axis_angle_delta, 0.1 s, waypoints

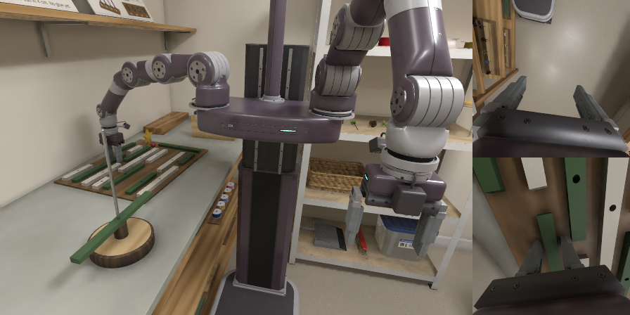R -104 -699 23, -1 1 -100, 11 99 0, 38. L 498 246 240, 0 0 -100, 0 100 0, 94. Base. Camera 898 82 531, -90 -19 -39, -22 98 2

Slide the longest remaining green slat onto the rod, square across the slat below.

right position: 0.0 0.0 0.0; rotation: 0.01 -0.72 0.69 0.7; gripper: 0.0
left position: 0.1 0.1 0.0
base: 0.0 0.0 0.0
